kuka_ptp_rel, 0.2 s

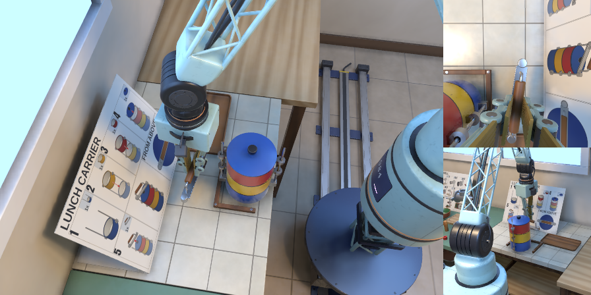R joints -10 34 119 0 27 -71, 677 115 962, 1 0 -100, 99 -15 1, 16. Torso joints 156. Camera 542 559 1836, 7 -50 -86, -99 -15 1

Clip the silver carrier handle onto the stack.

PTP_REL {A1 0.00, A2 -3.50, A3 -1.28, A4 -0.03, A5 4.61, A6 7.58}
GRIP(7.6)
